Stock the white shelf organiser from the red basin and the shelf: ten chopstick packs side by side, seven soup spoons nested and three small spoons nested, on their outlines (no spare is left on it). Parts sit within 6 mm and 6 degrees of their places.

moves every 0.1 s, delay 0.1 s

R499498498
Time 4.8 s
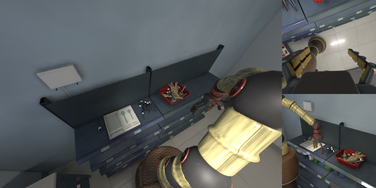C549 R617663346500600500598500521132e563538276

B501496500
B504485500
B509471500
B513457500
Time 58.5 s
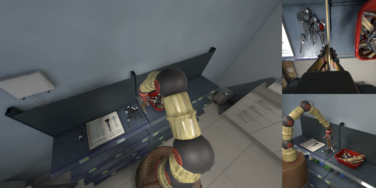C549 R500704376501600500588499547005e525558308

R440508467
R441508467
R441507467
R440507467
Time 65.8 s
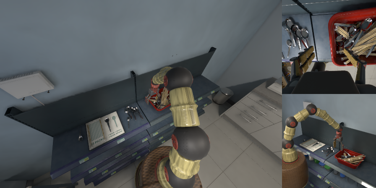C549 R535702404496600498588504547110e542566323

R561500537501500498500
R561502536501500498500
R560502536502500498500
R558501534502500498500
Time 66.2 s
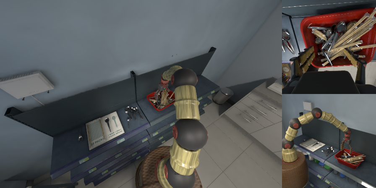C549 R560703419498600499588503547110e553575332

R552500530
R544500525
R531500518501500498500
R520499512
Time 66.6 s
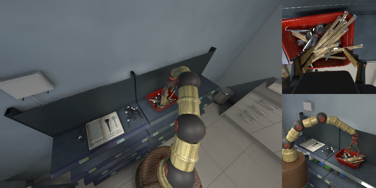C549 R578704430499600499588502547110e562584339

R509498506
hold
hold
hold
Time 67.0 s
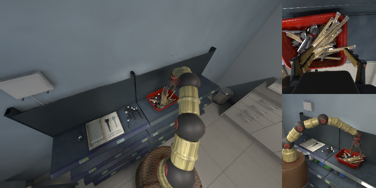C549 R581704432500600500588500547110e563586340

hold
R498499498
hold
R497498498
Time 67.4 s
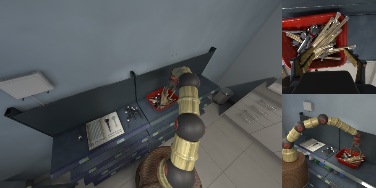C549 R581704432500600500588500547110e563586340

R498498498
hold
hold
R498498498502505499460
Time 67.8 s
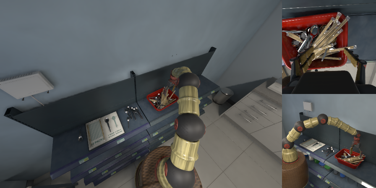C549 R581704432500600500588500547110e563585340

R496499497503512498460
R493499495504519496460
R492499494505524494500
R491499494506527493460
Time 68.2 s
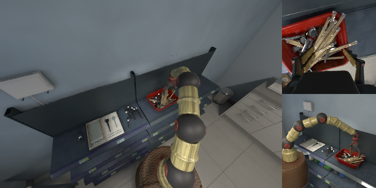C549 R579704431506600505597493523098e559582337

R491501494506529493460
R492501495506530493460
R491501495507530494460
R491500494507531494460
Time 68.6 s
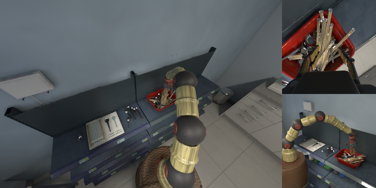C549 R576705429519598509597484480062e554580335

R491500493506530493461
R492500494506528493500
R492500494505525494500
R494499495504520496500
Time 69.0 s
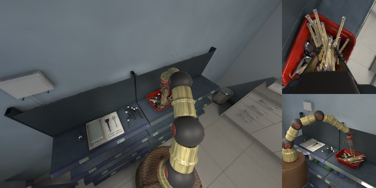C549 R573706427531595507579479442026e548581335

R496499497503514497500
hold
R500499498501502500500
R500498498
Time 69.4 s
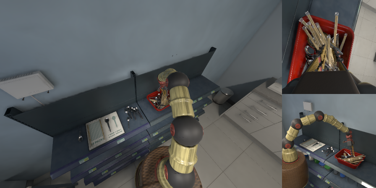C549 R572706427534594505570478432024e547581336

R500498498500500500500
hold
hold
R500507496501499502497
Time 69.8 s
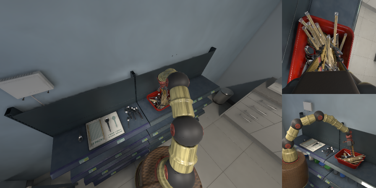C549 R572706427534594505570478432024e547582336

R501514492502499504500
R503519492502499504500
R505517496
R504515498
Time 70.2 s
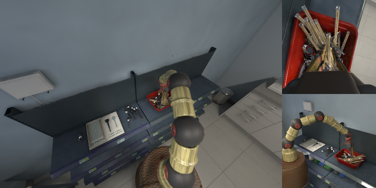C549 R573714425530595508572483432021e549583336

R502511500
R501504499
hold
R501501497500500500480
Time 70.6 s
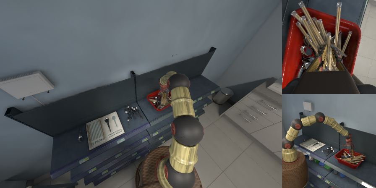C549 R574716426530595508572483432020e550585337

hold
hold
hold
hold
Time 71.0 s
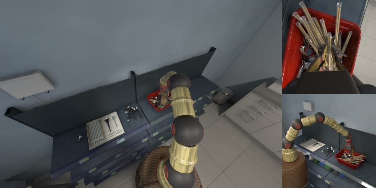C549 R573716426529595508572484432012e550585337

hold
hold
hold
hold
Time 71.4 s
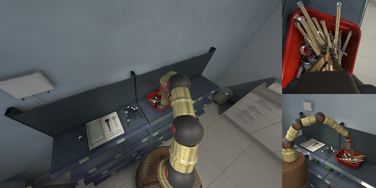C549 R574717425530595508572483432000e549585337

hold
hold
hold
hold
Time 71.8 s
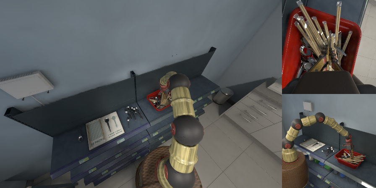C549 R574717425530595508572483432000e549585337

hold
hold
hold
R500498499500500500520
